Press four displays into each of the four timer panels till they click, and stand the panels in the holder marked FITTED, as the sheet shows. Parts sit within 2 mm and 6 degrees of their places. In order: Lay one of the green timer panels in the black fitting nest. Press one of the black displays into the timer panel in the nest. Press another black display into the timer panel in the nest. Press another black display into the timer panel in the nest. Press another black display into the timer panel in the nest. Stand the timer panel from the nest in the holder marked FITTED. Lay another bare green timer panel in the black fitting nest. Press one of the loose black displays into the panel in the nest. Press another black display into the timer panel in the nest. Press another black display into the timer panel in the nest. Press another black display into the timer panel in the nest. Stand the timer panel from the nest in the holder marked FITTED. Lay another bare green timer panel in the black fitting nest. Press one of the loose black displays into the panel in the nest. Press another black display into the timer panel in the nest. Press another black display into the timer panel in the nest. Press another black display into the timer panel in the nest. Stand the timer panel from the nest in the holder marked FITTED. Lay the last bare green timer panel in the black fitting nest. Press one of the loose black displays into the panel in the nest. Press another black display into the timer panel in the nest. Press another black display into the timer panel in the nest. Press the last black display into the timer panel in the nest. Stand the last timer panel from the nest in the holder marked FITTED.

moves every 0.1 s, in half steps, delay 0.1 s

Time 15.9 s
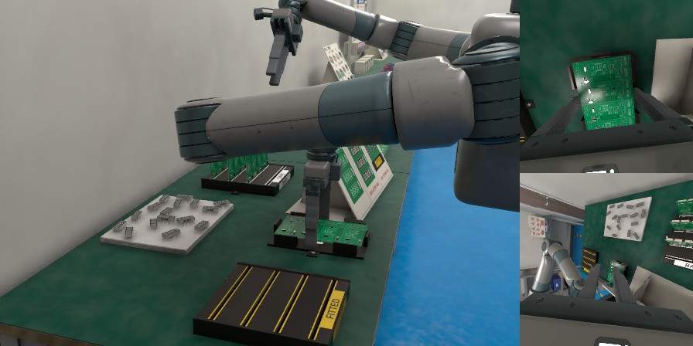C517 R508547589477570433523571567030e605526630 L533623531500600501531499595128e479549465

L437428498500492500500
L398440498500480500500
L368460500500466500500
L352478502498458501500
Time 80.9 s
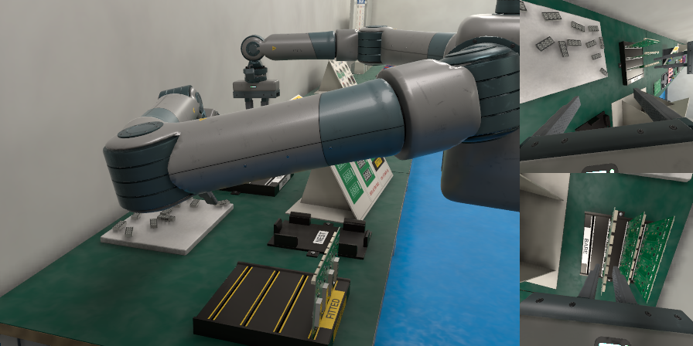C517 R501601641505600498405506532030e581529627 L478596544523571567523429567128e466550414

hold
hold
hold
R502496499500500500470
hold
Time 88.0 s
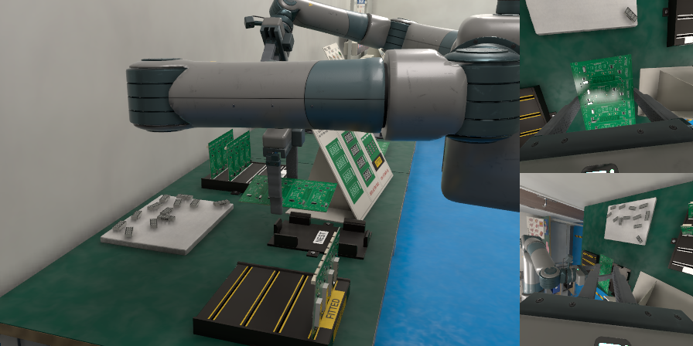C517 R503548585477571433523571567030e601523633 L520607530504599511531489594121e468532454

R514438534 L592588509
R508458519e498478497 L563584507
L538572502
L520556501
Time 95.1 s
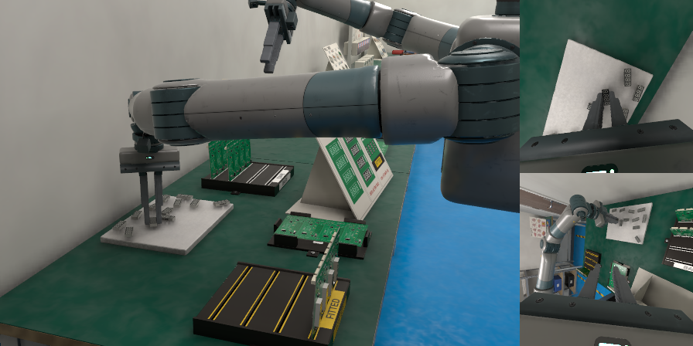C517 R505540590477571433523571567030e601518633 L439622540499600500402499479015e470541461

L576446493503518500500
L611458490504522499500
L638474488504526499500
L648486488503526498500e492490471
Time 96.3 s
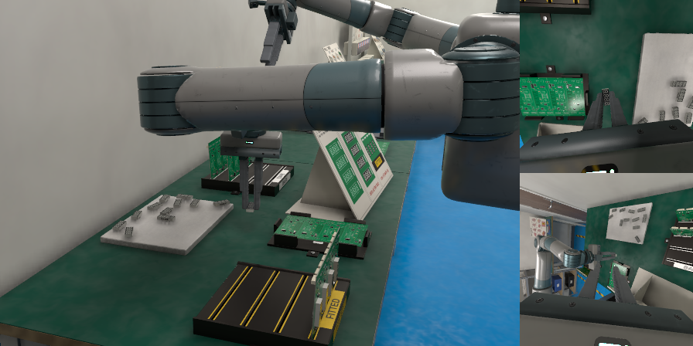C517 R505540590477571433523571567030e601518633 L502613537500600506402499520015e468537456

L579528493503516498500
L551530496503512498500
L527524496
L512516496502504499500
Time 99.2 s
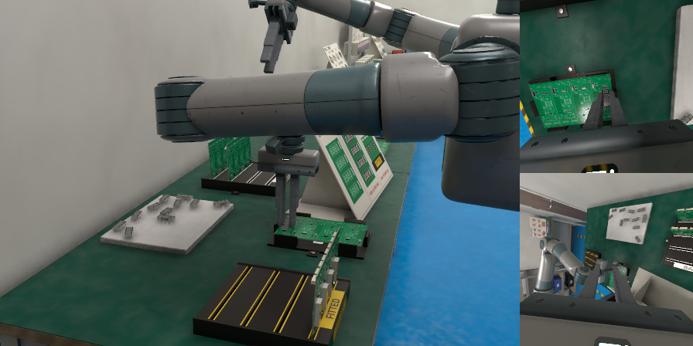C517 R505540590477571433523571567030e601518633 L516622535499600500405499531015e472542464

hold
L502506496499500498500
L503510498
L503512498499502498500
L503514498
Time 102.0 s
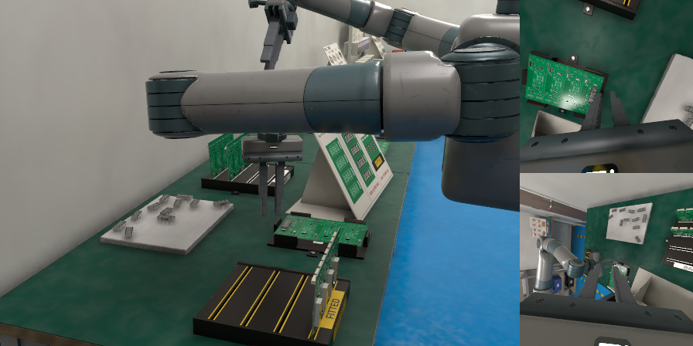C517 R505540590477571433523571567030e601518633 L500615533500600500407500463020e468539455

L397494489501382502500
L397496489501382502500
L397496489501382502500
L396496488501382502500
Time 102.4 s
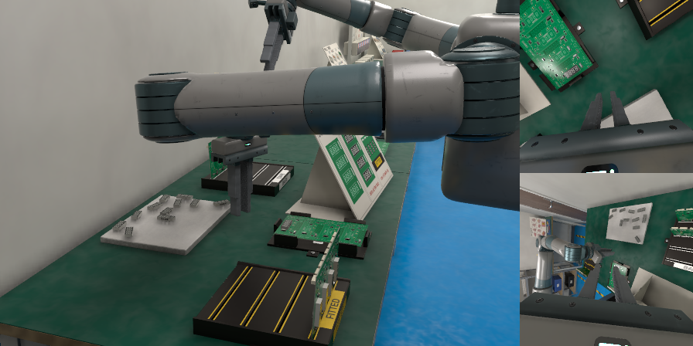C517 R505540590477571433523571567030e601518633 L485614532500600500444500417020e467539449

L396496488500382503500
L396496488498382501500
L397496489500382500500
L397496489501382502500
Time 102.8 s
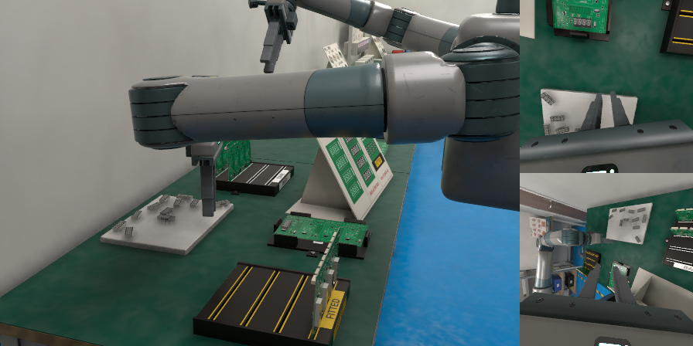C517 R505540590477571433523571567030e601518633 L466614531501600500518499402020e466540446

L397496489501382502500e500496503
L397494489500382503500e502496506
L397494489500382503500e503496515
L397496489500382503500
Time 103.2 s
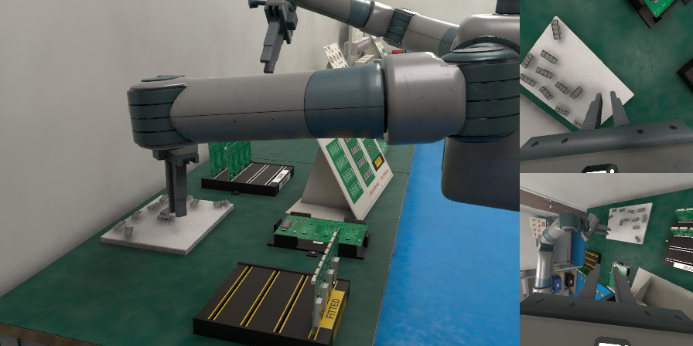C517 R505540590477571433523571567030e601518633 L451613530501600500570499429020e466539446

L399500488501384502500
L410504487501396502500
L424508490501410502500
L445510492500432503500
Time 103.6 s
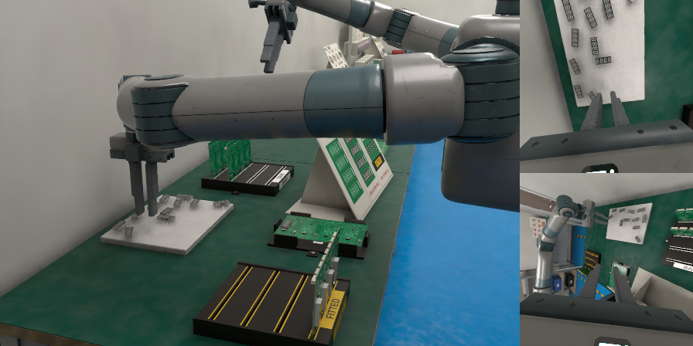C517 R505540590477571433523571567030e601518633 L434614528501600500599499485020e467540450

L462512495500452503500
L479510495500470503500
L489508495500482500500
hold
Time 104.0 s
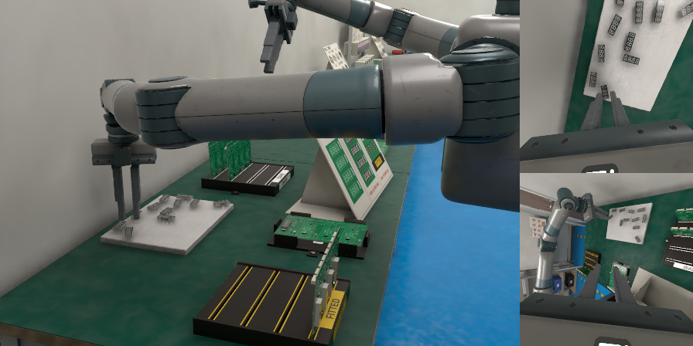C517 R505540590477571433523571567030e601518633 L428616528500600500599500513020e467541452

hold
hold
L502498499501500502500
hold
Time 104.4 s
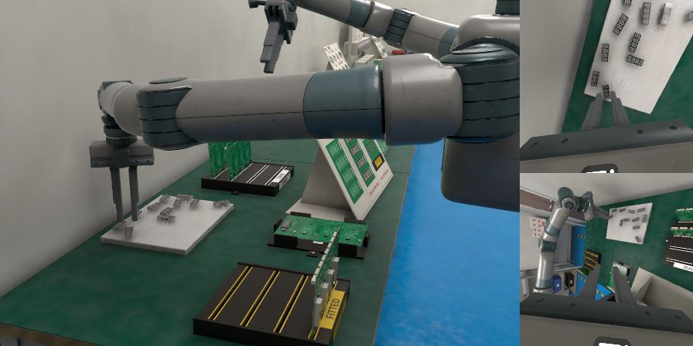C517 R505540590477571433523571567030e601518633 L427616528500600500599500515020e468541452

hold
hold
L503520498500500500504
L503538498
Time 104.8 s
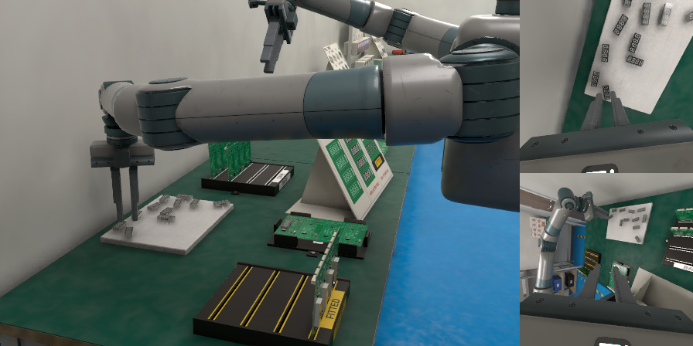C517 R505540590477571433523571567030e601518633 L427617528500600500599500515024e468541452

L503544498
L502534499
L502518499
L500510497
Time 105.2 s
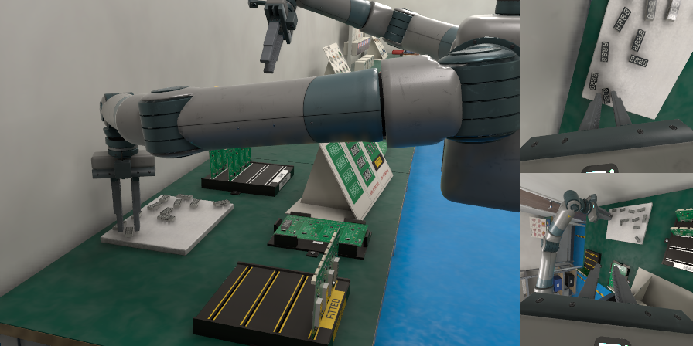C517 R505540590477571433523571567030e601518633 L428623528500600500599500515024e468545453

hold
hold
hold
hold
L503498498500500500476
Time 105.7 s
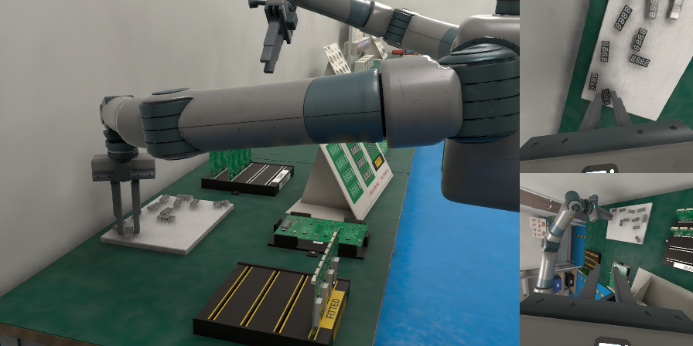C517 R505540590477571433523571567030e601518633 L427624528500600500599500515024e468545453

hold
hold
hold
L500492497
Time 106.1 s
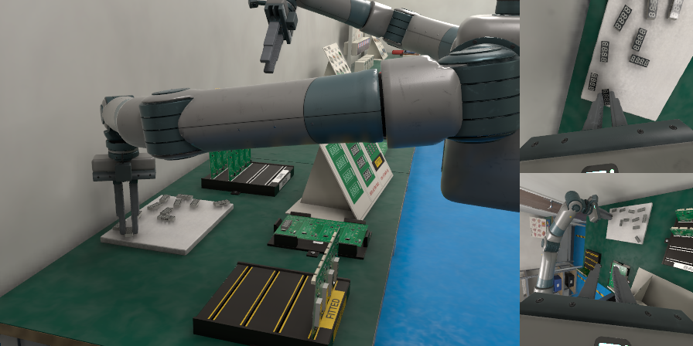C517 R505540590477571433523571567030e601518633 L428624528500600500599500515015e468545453

L500480497
L508466497500512500500
L518452497500534500500
L540448498500562500500
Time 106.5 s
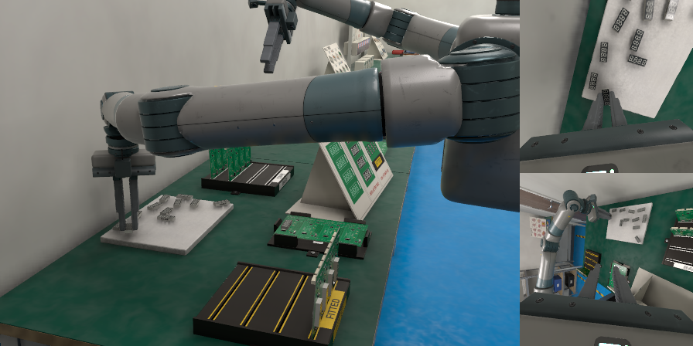C517 R505540590477571433523571567030e601518633 L429620528500600500600500509015e468543452

L570450499497588500500
L596464498497606500500
L612478499497614500500
L619488499497616500500
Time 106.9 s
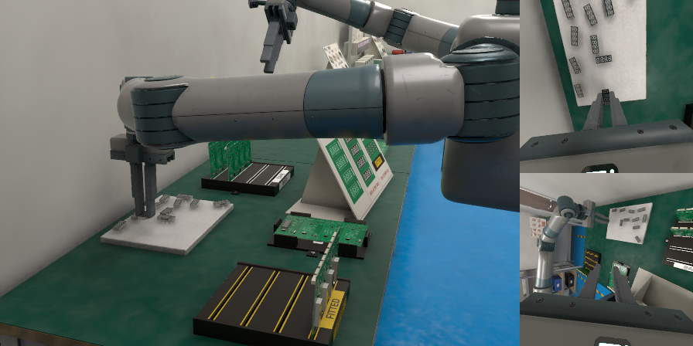C517 R505540590477571433523571567030e601518633 L442613528498600499589501455015e466539447

L622494499497618500500
L622496499497618500500
L620498501498618501500
L620498501498618501500
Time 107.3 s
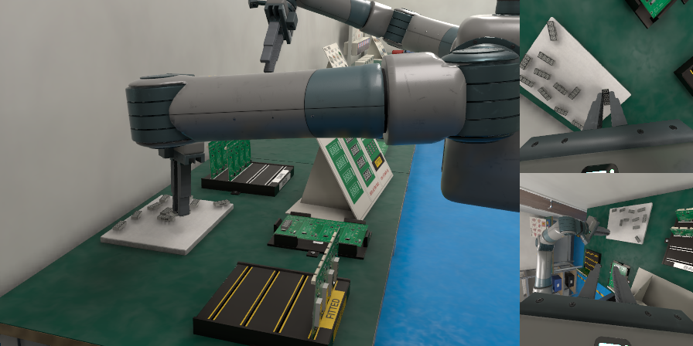C517 R505540590477571433523571567030e601518633 L464613529496600499534501406015e465538444

L620498501498618501500e501492509
L622498502498618501500
L622498502500616500500
L622498502500616500500
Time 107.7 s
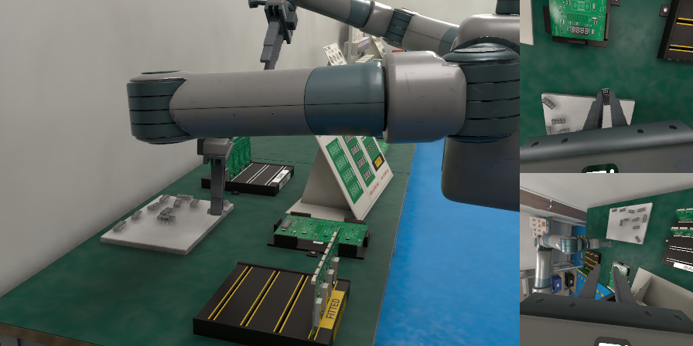C517 R505540590477571433523571567030e601518633 L482613529495600501475500403015e466537446

L622498502501616502500
L623498504501618502500
L622498502503618500500e509492537
L622500502502618499500e512492545
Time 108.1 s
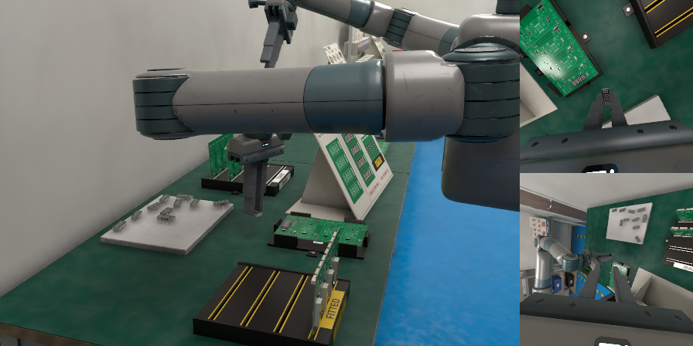C517 R505540590477571433523571567030e601518633 L502613530495600505420499440015e467536451

L623502501502618499500e515498548
L616510501502610499500e515512546
L599520501503598498500e517514544
L573528500503578498500e514518534
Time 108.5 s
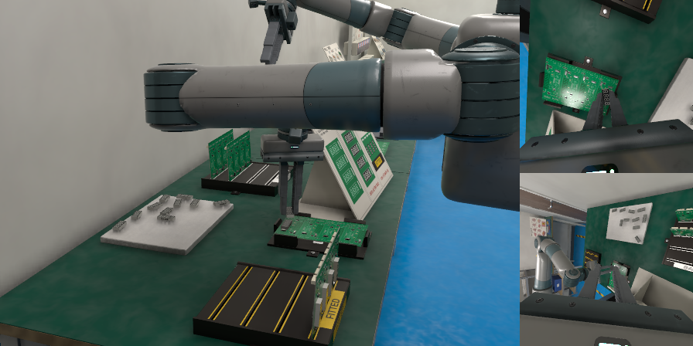C517 R505540590477571433523571567030e601518633 L521614531500600508400500500015e469536459

L548530498502558499500e509522520
L526522499502538499500e506520508
L512516496502524499500e504516502
L505510497e502510499
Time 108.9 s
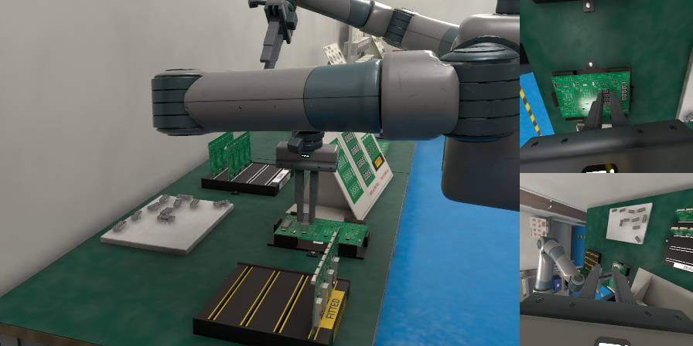C517 R505540590477571433523571567030e601518633 L527619531502600508404500528015e471539462

Le499502498
L502500499500502500500
hold
hold
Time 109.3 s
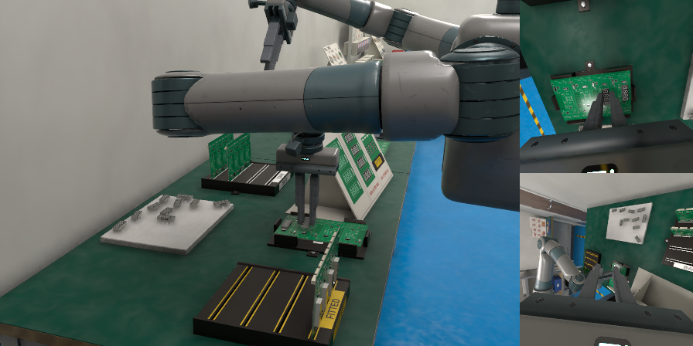C517 R505540590477571433523571567030e601518633 L527619531503600508405500530015e471539462

hold
L502508499
L502514499498500501500
L502516499
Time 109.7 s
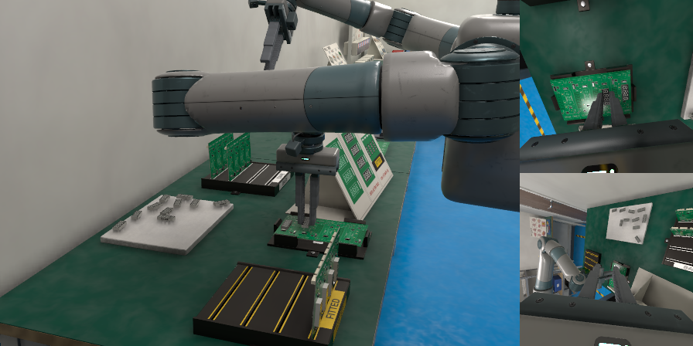C517 R505540590477571433523571567030e601518633 L527620531503600508405500530015e471540462

L502508499
L503504498
L507500495
L508500494
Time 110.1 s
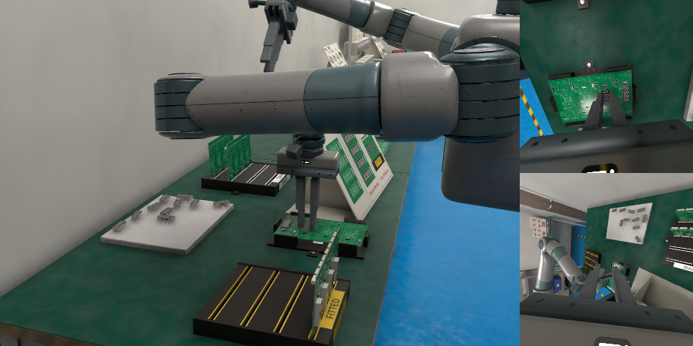C517 R505540590477571433523571567030e601518633 L527622531502600507405500530015e471541463

L510500493
L507500493
L505500489
L501502487
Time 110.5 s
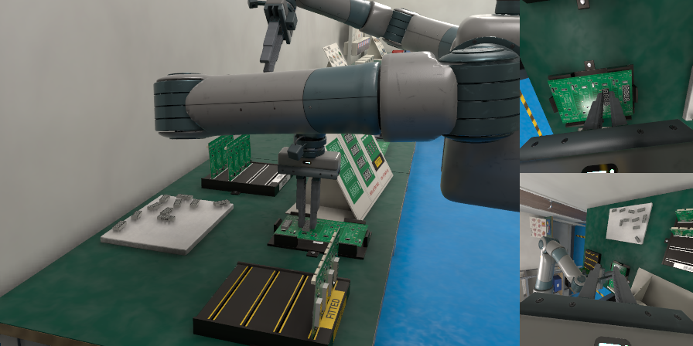C517 R505540590477571433523571567030e601518633 L527622531501600508405499530015e471540463

L500502486
L500504490496500498500
L503506493491500501500
L502508496485500503500
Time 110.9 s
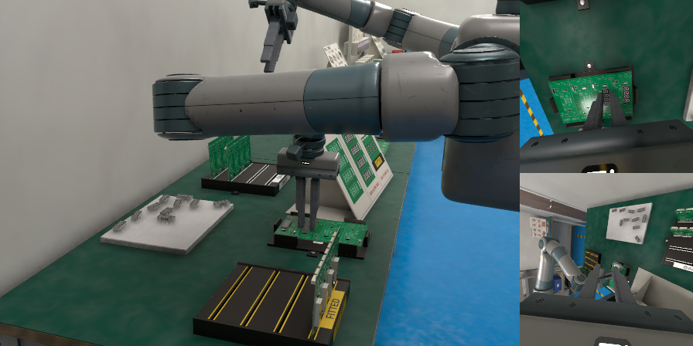C517 R505540590477571433523571567030e601518633 L527622531502600507405500531015e471541463

L503506498483502504500
L502504496488502504500
hold
hold
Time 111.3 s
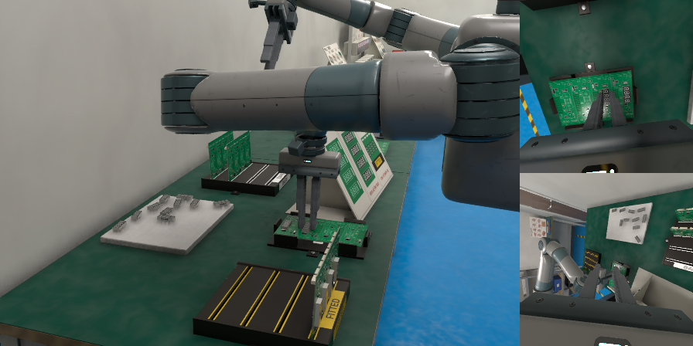C517 R505540590477571433523571567030e601518633 L527622531499600500405500531015e473539468

hold
L502506496
L502510496
L503512498
L503514498
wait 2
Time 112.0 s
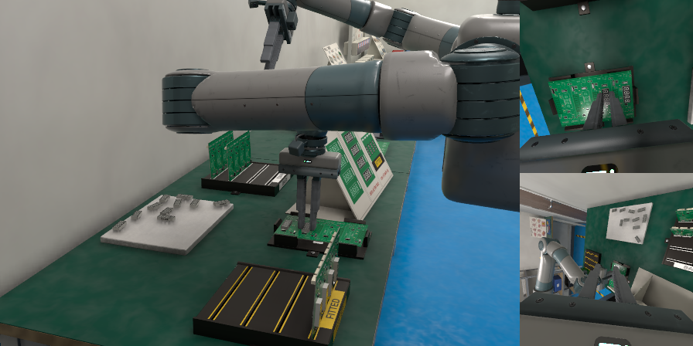C517 R505540590477571433523571567030e601518633 L527623531499600499405499531015e473540468

L504506495
L504502495
L504500495
hold
hold
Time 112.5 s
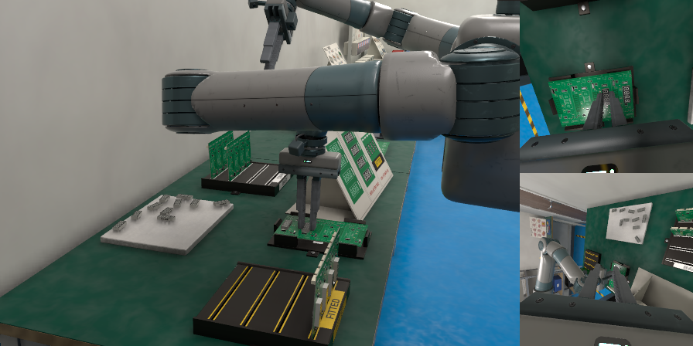C517 R505540590477571433523571567030e601518633 L527623531499600499405499531015e473540468

L503500498499502498510
L503500498499502498505
L502498499
L500488497
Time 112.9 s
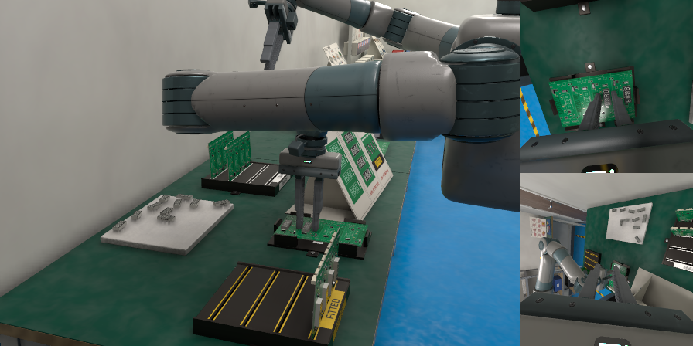C517 R505540590477571433523571567030e601518633 L528623531500600499405500532020e473540468

L498478497
L479462498501512502500
L454452501501524502500
L414458507500540500500
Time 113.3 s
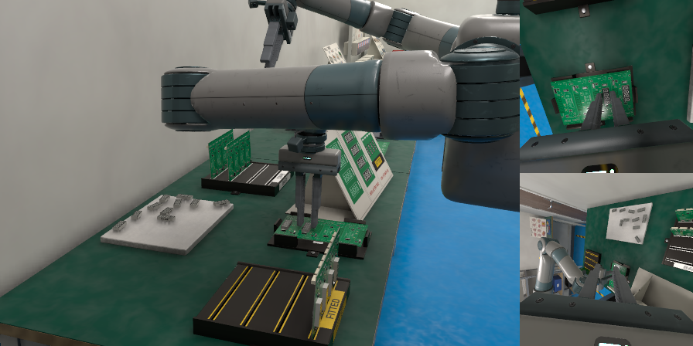C517 R505540590477571433523571567030e601518633 L525618531499600499407500537020e472536467

L379472517500550500500
L365484541502556499500
L366490567502560499500
L380492594502562499500
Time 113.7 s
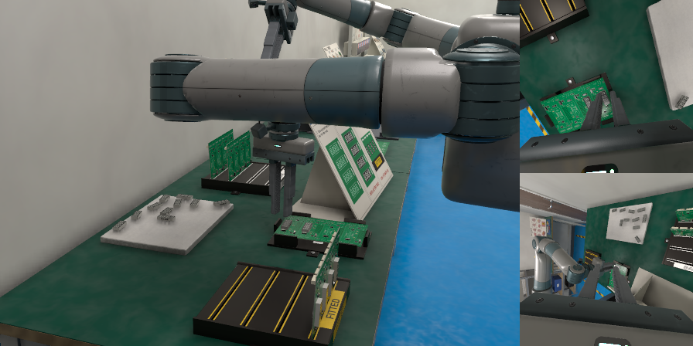C517 R505540590477571433523571567030e601518633 L507615535500600499420500560020e470533461

L393492612500560500500
L404494624501554502500
L412496628501544502500
L424498617504528502500
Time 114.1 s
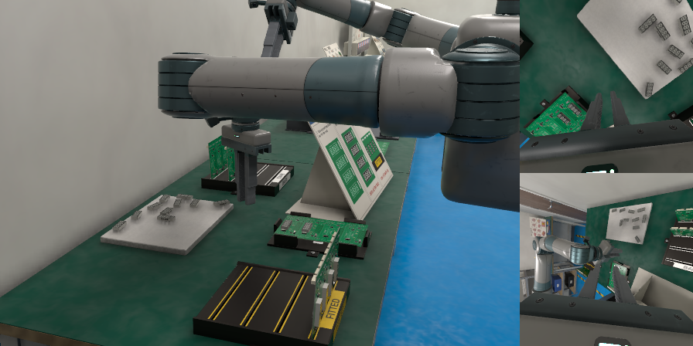C517 R505540590477571433523571567030e601518633 L489614554501600499444501583020e476533474

L437502601
L454508574502506503500
L468512552
L484512529
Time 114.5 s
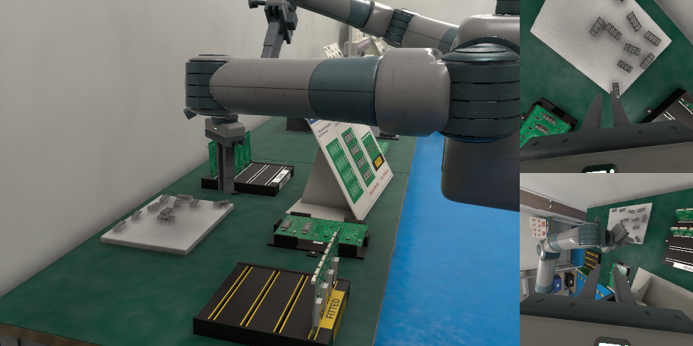C517 R505540590477571433523571567030e601518633 L478614570501600499451501587020e484536487

L493510515
L498506504
L500504500
hold
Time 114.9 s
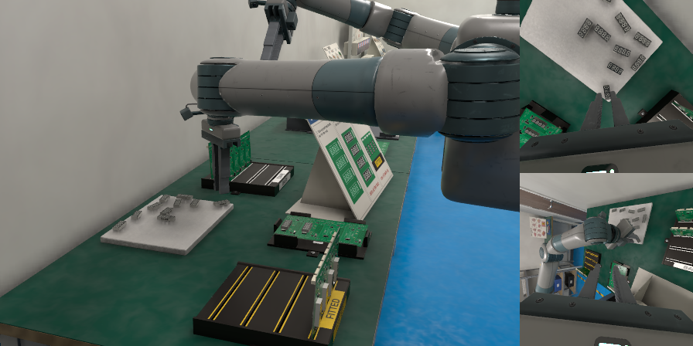C517 R505540590477571433523571567030e601518633 L476616573500600500452500588020e486537489

hold
hold
L502518499502500499504
L502536499
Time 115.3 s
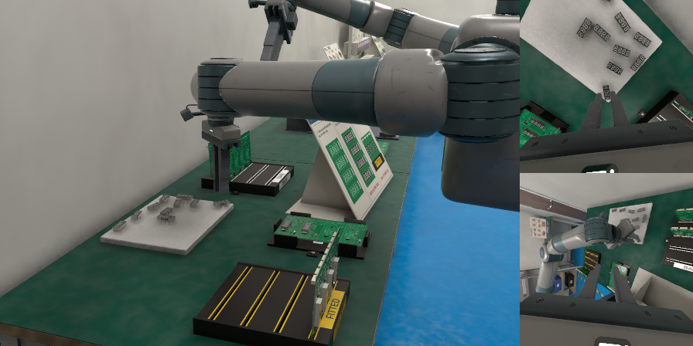C517 R505540590477571433523571567030e601518633 L476617574500600500452500588024e486537489

L502542499
L502532499
L502518499
L500508497
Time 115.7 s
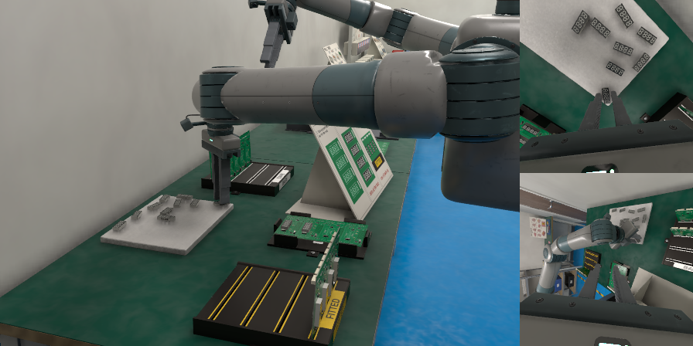C517 R505540590477571433523571567030e601518633 L477623574501600500452500588024e487541490

L500502497
hold
hold
hold
L500498497500500500476
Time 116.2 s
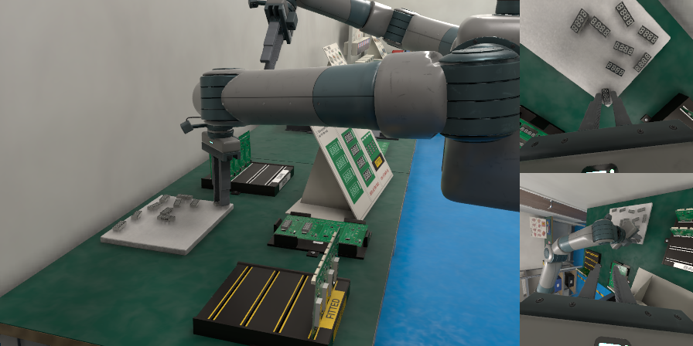C517 R505540590477571433523571567030e601518633 L476624574500600500452500588024e487541490

hold
hold
hold
L502490496
L502480496
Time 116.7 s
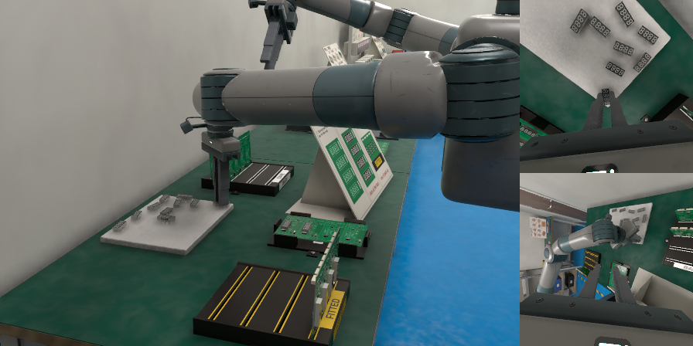C517 R505540590477571433523571567030e601518633 L476624574501600500452500588015e487541490

L506462488501494502500
L514446475500488500500
L530442449502480499500
L551452420502472496500
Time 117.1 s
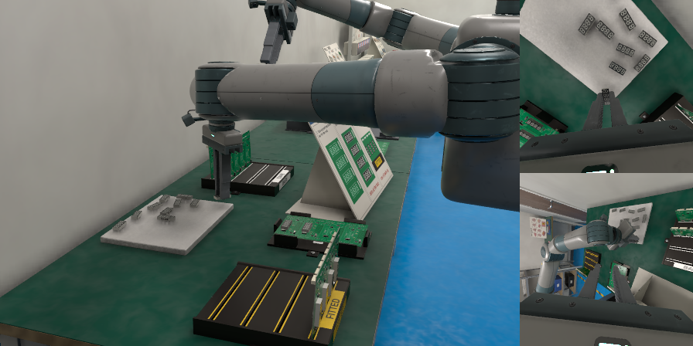C517 R505540590477571433523571567030e601518633 L478617571500600501447499585015e483537486

L569466393502466496500
L583482375501462494500e442478397
L594490373501462494500e450488398
L607496378503460493500e462492414
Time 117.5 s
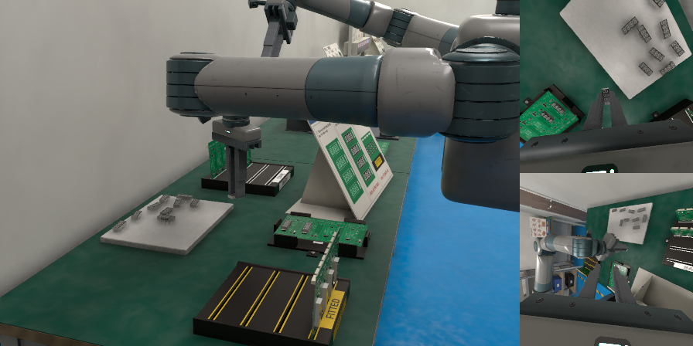C517 R505540590477571433523571567030e601518633 L492613550501600504429498570015e473532468

L621498390503460493500e474502435
L634500405503460493500
L643500421501460494500
L650500435502460496500
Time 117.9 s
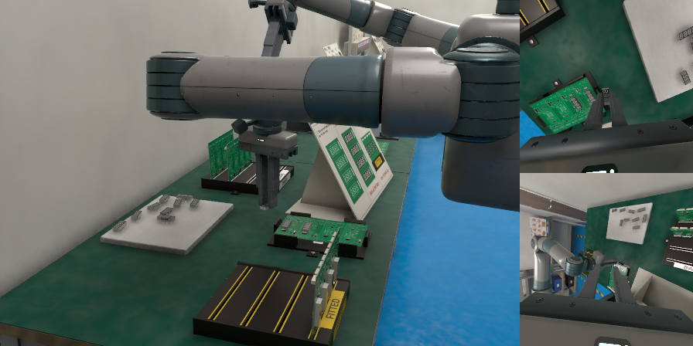C517 R505540590477571433523571567030e601518633 L511612537502600506416499555015e469532459

L647506448502462496500
L632514458502466496500
L605524468502472496500
L572530476502480496500
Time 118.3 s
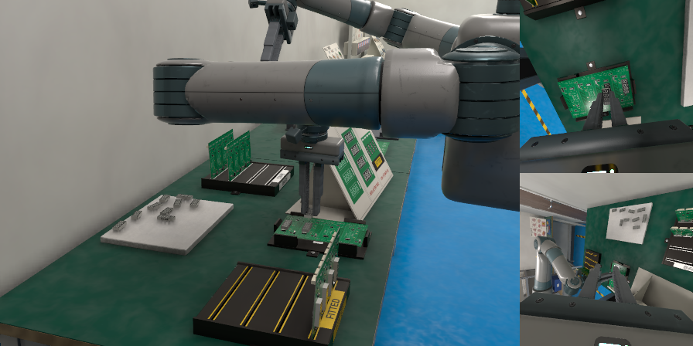C517 R505540590477571433523571567030e601518633 L533614530502600508407499537015e472536465

L543530484502486499500
L521522492502492499500
L509514496
L503506498502498499500
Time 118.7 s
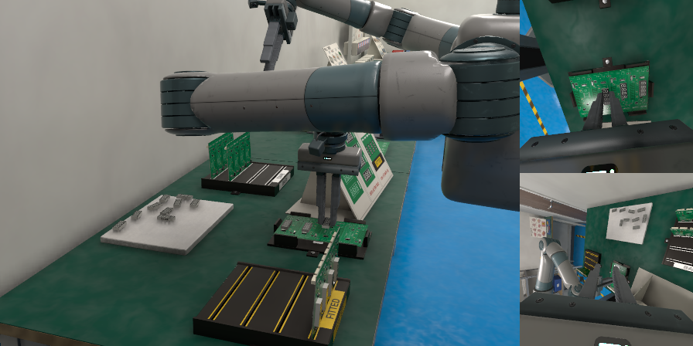C517 R505540590477571433523571567030e601518633 L538619528503600509405500531015e473541467

L502502499500498500500
hold
hold
hold
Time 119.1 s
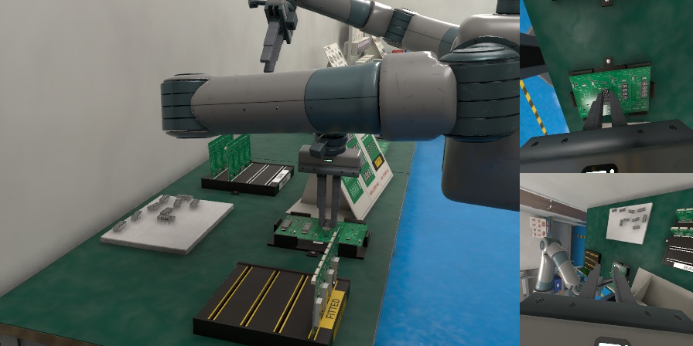C517 R505540590477571433523571567030e601518633 L538619528503600509405500530015e473541468

L500508497e499500498
L499514496503500500500
L502514496
L502508496
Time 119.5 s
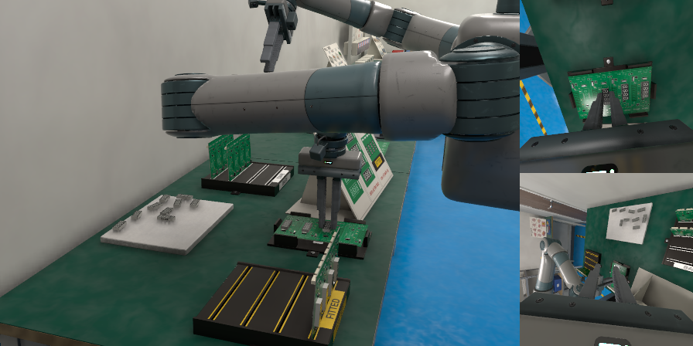C517 R505540590477571433523571567030e601518633 L538621528502600509405500530015e473542467

L505502497
L507502495
L510502493
L511502492
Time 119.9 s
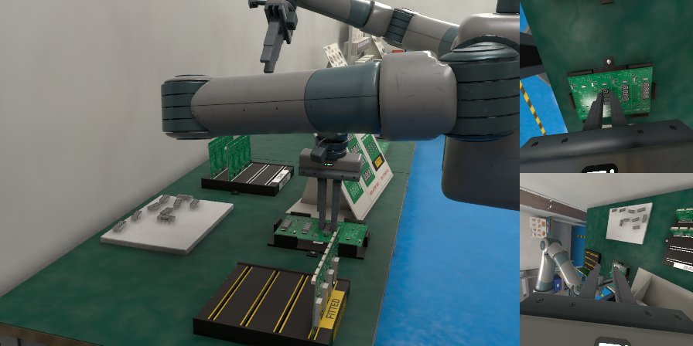C517 R505540590477571433523571567030e601518633 L539621528502600510405499530015e473542468

L507502493
L503502490
L501502487
L498502487
